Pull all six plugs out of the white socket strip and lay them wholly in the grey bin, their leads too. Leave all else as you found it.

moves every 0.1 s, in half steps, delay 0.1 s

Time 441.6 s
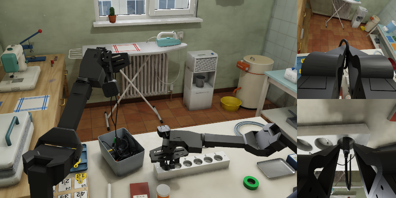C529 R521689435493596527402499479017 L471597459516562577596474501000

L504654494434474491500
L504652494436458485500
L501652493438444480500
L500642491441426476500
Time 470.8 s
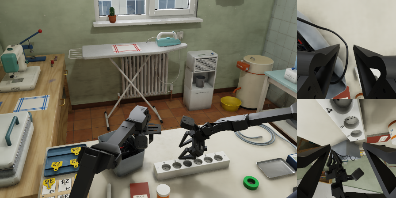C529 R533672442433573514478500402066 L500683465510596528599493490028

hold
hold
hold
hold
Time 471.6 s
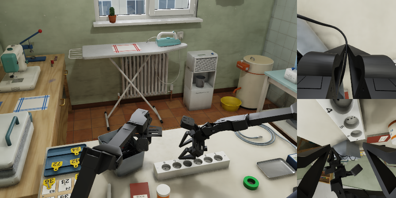C529 R533672442433573514478500402066 L500685466510596528599493490003

L498434496
L497398493
L495364494506496495500
L481352487505478491500
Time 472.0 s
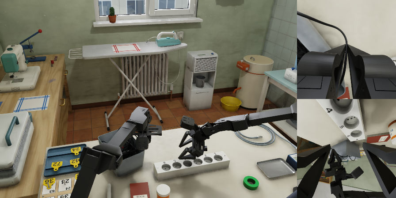C529 R533672442433573514478500402066 L499681464508597524599494491003

L460356481499454487500
L430384472489422485500
L402414468480396485500
L385438465474378487500
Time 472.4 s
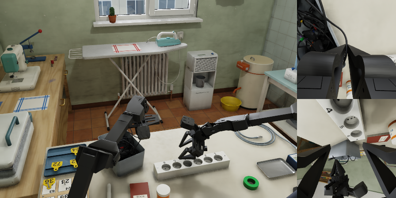C529 R533672442433573514478500402066 L492669460505598518595489528003

L380452458474370492500
L394464460477368493500
L417470468482366495500
L447478480491364495500
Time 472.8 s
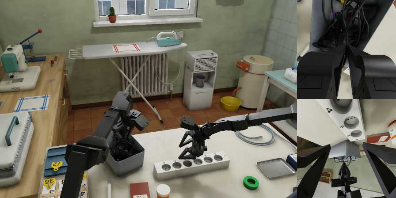C529 R533672442433573514478500402066 L474669454500600503548497588003

L469484490498362496500
L487488500505362498500
L494490505507362497500
L493490508510362498500
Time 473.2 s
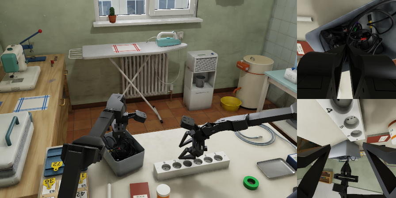C529 R533672442433573514478500402066 L471673453499600499469501595003

L491492509509360496500
L492494510509360496500
L494492511507360497500
L496490511507360497500
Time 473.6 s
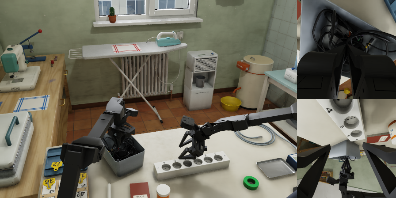C529 R533672442433573514478500402066 L470677454500600500409500543003

L498494510505362498500
L501502511505362498500
L501508511503362497500
L500514509503360497500
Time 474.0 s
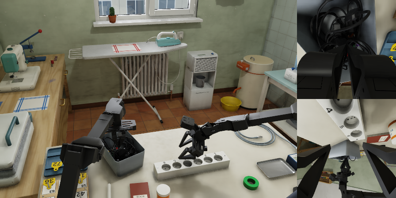C529 R533672442433573514478500402066 L470678455500600501407500463003

L500514509503360497500
L500514509503360497500
L500516509503360497500
L500516509501362497500
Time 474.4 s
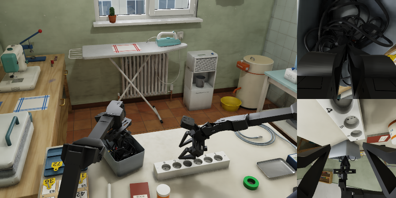C529 R533672442433573514478500402066 L470681456500600502464502407003

L500514509501362497500
L499512507503362497500
L498504510505364498500
L499504507505374498500
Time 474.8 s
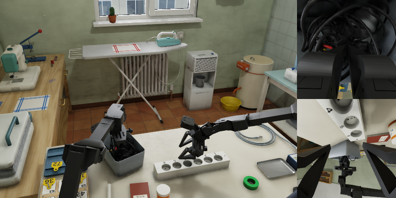C529 R533672442433573514478500402066 L470685457500600501543501410003

L498502505503390497500
L498502505503414497500
L498500505502438499500
L497498503502464499500
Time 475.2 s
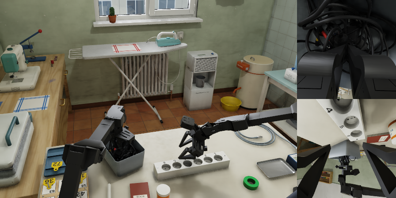C529 R533672442433573514478500402066 L470687457500600502584501446003

L497496503502482499500
hold
hold
hold
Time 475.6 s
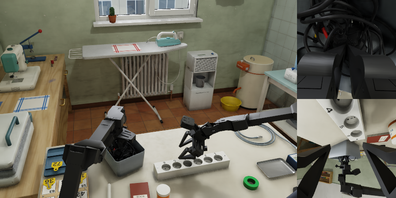C529 R533672442433573514478500402066 L470687457500600501587501452003

hold
hold
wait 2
L497492503502498499513
hold
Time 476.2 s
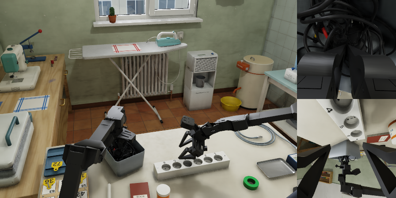C529 R533672442433573514478500402066 L470687457500600501587501452004

hold
hold
L496478502
L497454499504498500500
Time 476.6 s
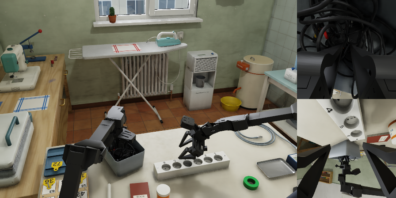C529 R533672442433573514478500402066 L470687457500600501587500452015

L499420494506500499500
L501374488510500498500
L505330487516510497505
L508308483521530497500
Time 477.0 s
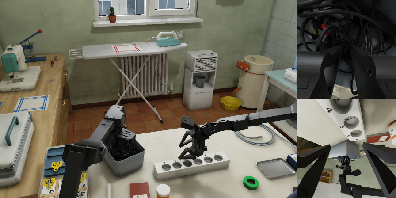C529 R533672442433573515478500402066 L470682454500600499588500452016

L510320482522558499509
L511354482522588501500
L511384482521610503510
L511404482520622506500
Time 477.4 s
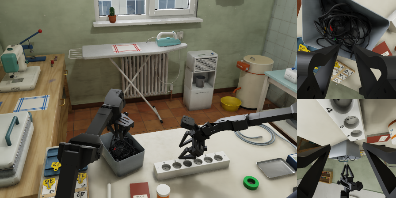C529 R533672442433573515478500402066 L471662452501600505565504424033

L511414480520626511510
L510418478521628512500
L510418478521628512510
L508418479522628514500
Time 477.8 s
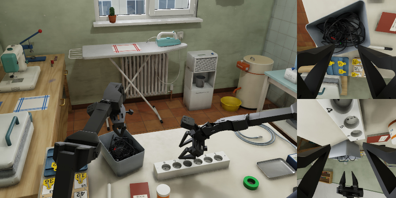C529 R533672442433573515478500402066 L472654449502599511497511401052

L506420480522620514507
L506426480520610515500
L505432482519590513503
L504440485516568510500
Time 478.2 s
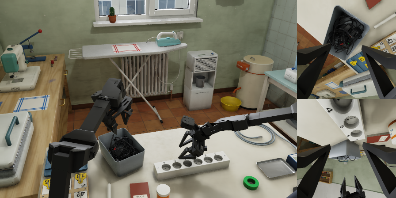C529 R533672442433573515478500402066 L473647447503599516434514427066

L503448488514546507500
hold
hold
hold
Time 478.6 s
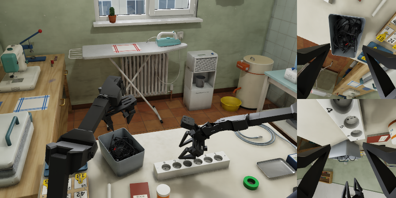C529 R533672442433573515478500402066 L473644445503598518417513446066

hold
L498472495506486495497
L496482495503466492490
L492498497499434487500
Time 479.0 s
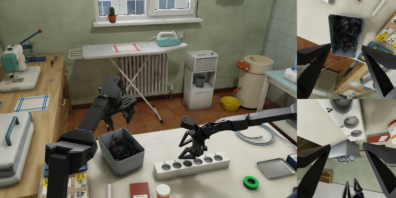C529 R533672442433573515478500402066 L473645445503598518421513441056

L488514497495408485492
L484534499490384483500
L483550501488370483491
L482562504484362485500
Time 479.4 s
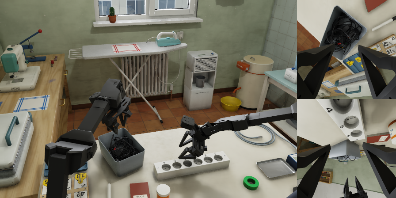C529 R533672442433573515478500402066 L472650445502599514471514405039

L482568504485364487493
L481564502487372491500
L484556503488384492500
L487542501491408495500
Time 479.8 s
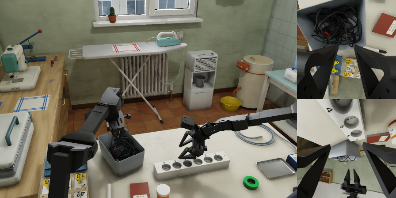C529 R533672442433573515478500402066 L469661445500600506545505411032

L492528502494434496500
L494514501497462499500
L496502502500482500497
hold
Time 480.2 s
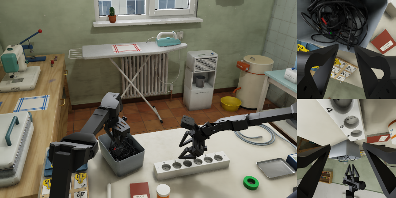C529 R533672442433573515478500402066 L468666445500600502569501428029

hold
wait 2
L499508498
L498522496506498499500
L499534498
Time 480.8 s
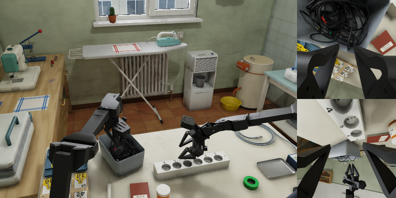C529 R533672442433573515478500402066 L468669445500600501569501428029

L501530502
L502518504
L502514504506500499470
L502506504
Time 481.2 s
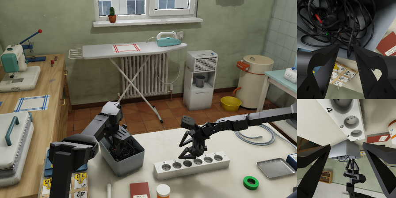C529 R533672442433573515478500402066 L468676444500600503570502428029

hold
hold
hold
hold
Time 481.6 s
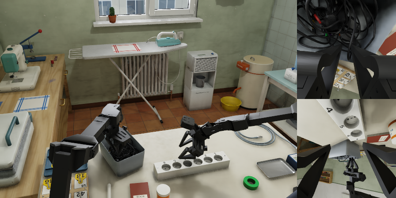C529 R533672442433573515478500402066 L468677445500600503570502428010

hold
hold
hold
hold
L503490503504516500500
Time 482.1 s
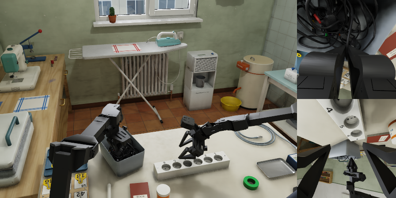C529 R533672442433573515478500402066 L468677445500600503570502428001

L503490503503536501500
L506490504503568503500
L511490504503592503500
L514490507502614504500
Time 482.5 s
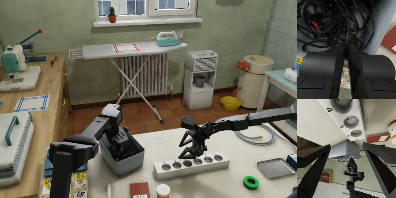C529 R533672442433573515478500402066 L468677445500600503544503410001

L515490509502628504500
L514488511502636504500
L514488511503640503500
L514488511503640503500
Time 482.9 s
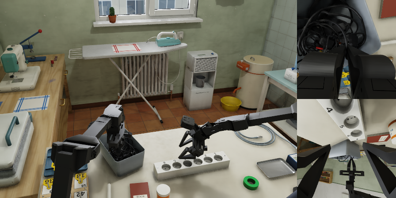C529 R533672442433572515478500402066 L470678445500600502469502405001

L516488510503640503500
L516488510501640502500
L516488510501640502500
L516492510503642501500
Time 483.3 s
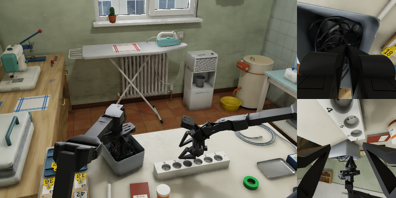C529 R533672442433572515478500402066 L471679446500600501409500458001

L513496509503640501500
L512502508504640500500
L510504508504640500500
L509504509504642500500
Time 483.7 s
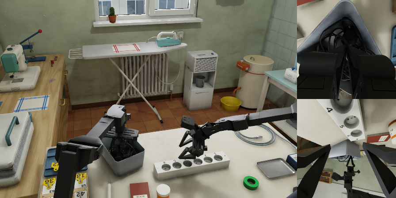C529 R533672442433572515478500402066 L472680447500600501408500538001

L509510505503640503500
L509512505503640503500
L509512505503640503500
L506514504503642503500
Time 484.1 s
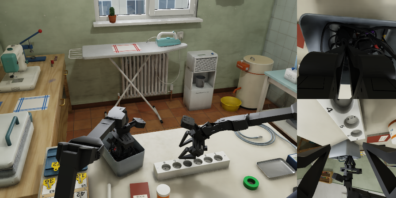C529 R533672442433572515478500402066 L473683447500600502466498594001

L503514503502640504500
L503514503502640504500
L503514503502640504500
L505516502501640502500
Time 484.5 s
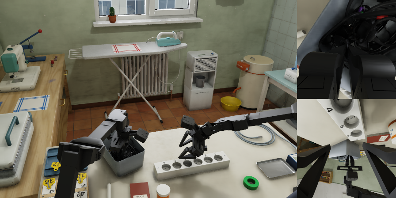C529 R533672442433572515478500402066 L473686448500600502546498589001

L504516500501638502500
L504514500501626502500
L503512501501612502500
L501510502503586501500
